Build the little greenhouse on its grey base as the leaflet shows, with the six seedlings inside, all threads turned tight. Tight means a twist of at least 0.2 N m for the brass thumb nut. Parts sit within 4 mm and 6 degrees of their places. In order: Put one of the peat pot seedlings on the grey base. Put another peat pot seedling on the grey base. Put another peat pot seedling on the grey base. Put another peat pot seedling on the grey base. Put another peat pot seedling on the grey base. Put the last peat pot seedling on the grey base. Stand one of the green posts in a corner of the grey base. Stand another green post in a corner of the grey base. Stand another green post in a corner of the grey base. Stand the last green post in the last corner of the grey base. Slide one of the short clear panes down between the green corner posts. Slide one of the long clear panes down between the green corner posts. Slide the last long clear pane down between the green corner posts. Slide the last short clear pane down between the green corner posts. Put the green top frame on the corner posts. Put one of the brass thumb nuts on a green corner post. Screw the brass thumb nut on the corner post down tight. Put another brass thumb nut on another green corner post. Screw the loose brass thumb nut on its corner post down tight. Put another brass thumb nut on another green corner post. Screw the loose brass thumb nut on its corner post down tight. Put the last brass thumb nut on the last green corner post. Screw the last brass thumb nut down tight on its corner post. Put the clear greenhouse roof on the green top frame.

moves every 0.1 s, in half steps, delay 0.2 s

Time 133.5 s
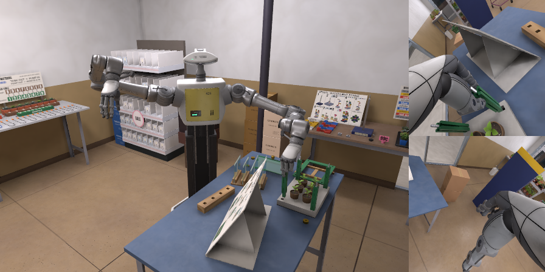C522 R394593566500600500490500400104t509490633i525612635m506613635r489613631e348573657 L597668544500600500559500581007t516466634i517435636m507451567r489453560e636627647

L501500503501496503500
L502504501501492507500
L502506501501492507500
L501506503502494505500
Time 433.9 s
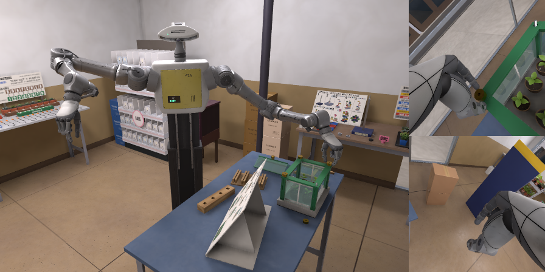C522 R366603512500600500488500401021t514524634i517577636m507547580r489543571e320536611 L661666569499600500435499576018t515473634i516425636m507454579r489457571e597630661

L498498499504400497500
L499500502504400497500
L499500502503398499500
L497498501503398499500
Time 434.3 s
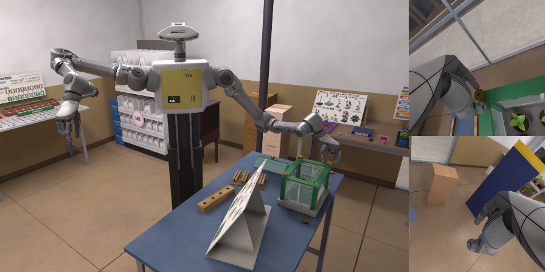C522 R366603512500600500488500401021t514524634i517577636m507547580r489543571e320535611 L661666569499600499401499512018t515473634i516425636m507454580r489457571e589641641

L496498498503422499500e493492406
L498498499504462497500
hold
hold
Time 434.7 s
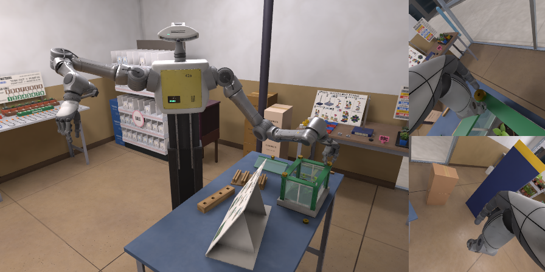C522 R366603512500600500488500401021t514524634i517577636m507547580r489543571e320535611 L661666569500600499413500450018t515473634i516425636m507454580r489457571e586641623

hold
hold
L499504502500502500500t500499500i500502500
L500506504500504500500t501495500i500506500
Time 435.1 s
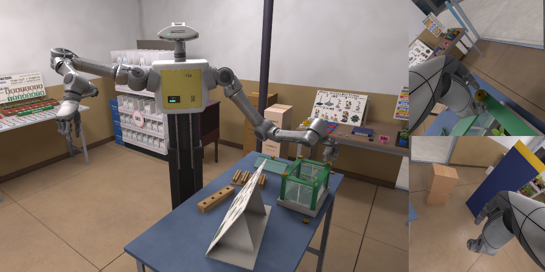C522 R366603512500600500488500401021t514524634i517577636m507547580r489543571e320535611 L661666569501600500413501450018t515473634i516425636m507454580r489457571e586641623

L500504504499504502500
Li500506500
L499498502500504500500t500497500i500506500
L499498502500512500500t500500499i500502499
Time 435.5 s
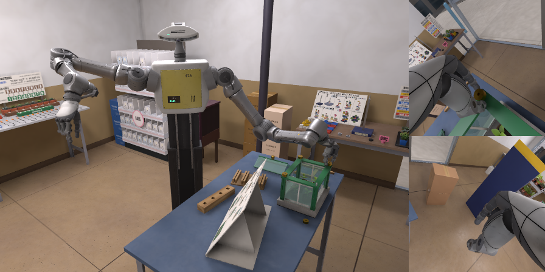C522 R366603512500600500488500401021t514524634i517577636m507547580r489543571e320535611 L661667569500600500412500452011t515469634i517430636m507454580r489457571e586641624

L499500502500532500500t500492498i501509497m500500499r500500499
L499500502500556500500t501485496i502515495m500500497r500500497
L500498504500580500500t501480494i503519493
L500498504500596500500t501481494m500500496r500500497e524484610
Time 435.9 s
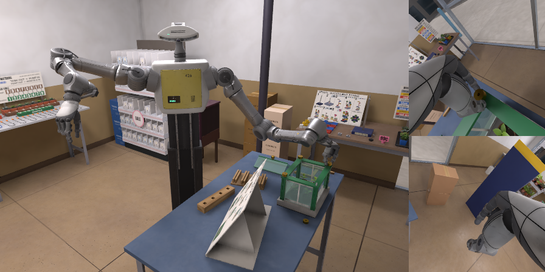C522 R366603512500600500488500401021t514524634i517577636m507547580r489543571e320535611 L661668569500600501403500474009t516468634i516433635m507453579r489457570e587642631

L500498504497602501500t501481494i503519493m500500497r500500497
L501498503497604501500t501481494m500500497r500500497
L501498503497604501500t501481494m500500497r500500497
L499498502497602501500t501481494m500500497r500499497
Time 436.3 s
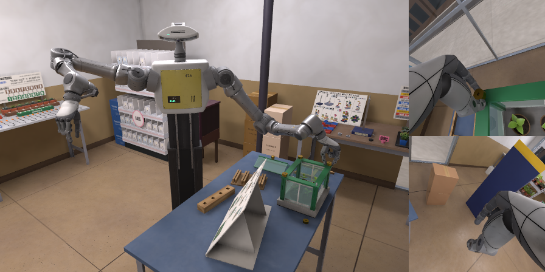C522 R366603512500600500488500401021t514524634i517577636m507547580r489543571e320535611 L661668569500600502411500546008t516468634i517433635m507453575r489457566e593636654

L499498502496600503500t501481494m500500497r500499497
L500498504498596504500t501481494m500500497r500499497
L500498504498596504500t501481494m500500497r500499498e554422496
L500498504499598502500t501481494m500499497
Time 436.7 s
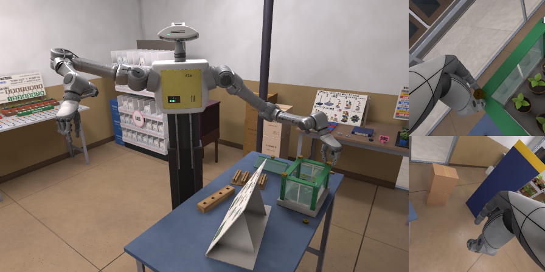C522 R366603512500600500488500401021t514524634i517577636m507547580r489543571e320536611 L661668569501600501458499591008t516467634i517433635m507453571r489456563e605618665

L499498502499600502500t501481494r500498499
L499496502498600504500t501482494
L499496502500596504500t501481494m500499499
L499496502501592503500t501481494
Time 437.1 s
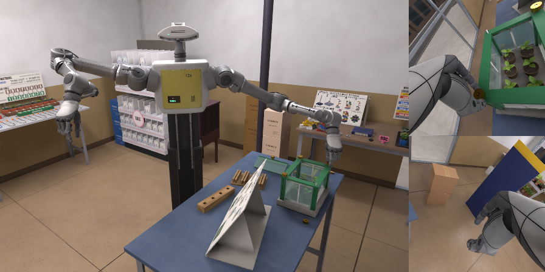C522 R366603512500600500488500401021t514524634i517577636m507547580r489543571e320536611 L661668569501600500539499592009t516467634i517433635m507452568r489454561e614607653

L498496504502586501500t501481494
L498496504502576501500t501481494
L498494504502546501500t501481494
L498496504502516501500t501481494
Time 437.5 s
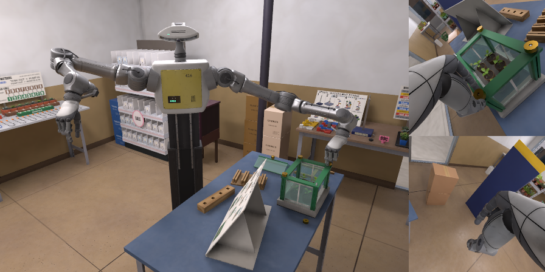C522 R367603512500600500488500401021t514524634i517577636m507547580r489543571e320535611 L661668569501600499582500557009t516467634i517433635m507451567r489453560e617601630

Lt501481494
Lt501481494
L498496504t501486496i503515496
Lt500495499i501505499
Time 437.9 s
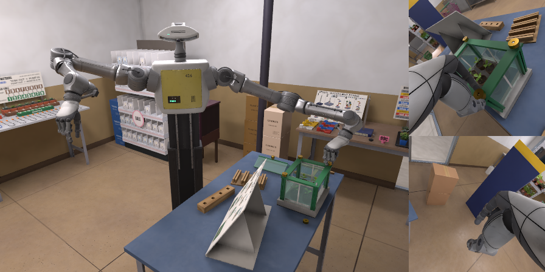C522 R367603512500600500488500401021t514524634i517577636m507547580r489543571e320535611 L661668569500600500589500545009t516467634i517433635m507451567r489453560e617601626

Lt500501500i500499500
L499494502500498500500
L496490503500492500500t500501500
L496490503500470500500t500501500i500500499
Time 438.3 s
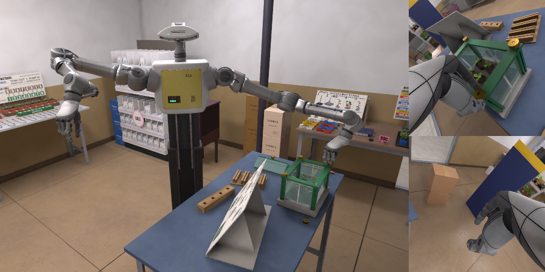C522 R367603512500600500488500401021t514524634i517577636m507547580r489543571e320535611 L662667569500600500589500546012t515469634i516431636m507451567r489453560e617600626

L499494502498444499500t500503500i500498500
L498498504498426499500i500497500
L498498504498416499500t500502500i500497500
L498498504498406499500m500500501
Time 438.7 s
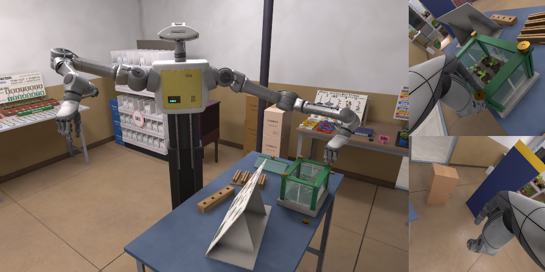C522 R367603512500600500488500401021t514524634i517577636m507547580r489543571e320535611 L662666569500600501567499574015t515471634i516429635m507451567r489453560e617604642

L497498501498402499500m500501505r500502504e470530601
L497498501496400498500i500499500m500502508r500501506
L497498501496400498500t500501500m499502508r500501506e460542563
L496498500496406498500m499500506r500501506
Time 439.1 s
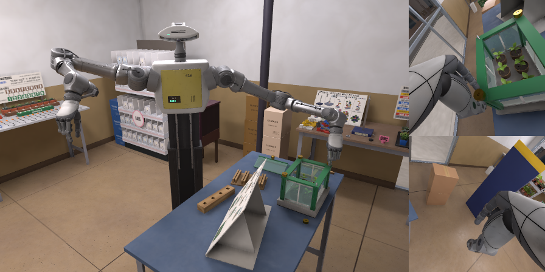C522 R367603512500600500488500401021t514524634i517577636m507547580r489543571e320536611 L662666570500600502510498599016t515472634i516427635m507452570r489455562e612609662

L496498498497408496500m499500505r500502505
L498500499497404496500m500500502e446586478
L498500499497400496500m500500502
L498500499499400497500r500500501
